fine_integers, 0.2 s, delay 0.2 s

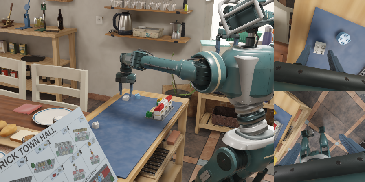R 323 -141 317, 0 0 -100, 0 -100 0, 110. L 598 326 46, 0 0 -100, -69 -73 0, 48. Base. Camera -1013 1104 722, 83 -44 -35, -46 -89 2
32271,-14148,31727,-31415,-1,-1,11000,59753,32630,4611,-29174,11617,53,4826,0,0,0

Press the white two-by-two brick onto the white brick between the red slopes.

32271,-14148,31722,-31414,-1,-2,11000,59707,32620,2933,-29170,11613,41,573,13,3,0
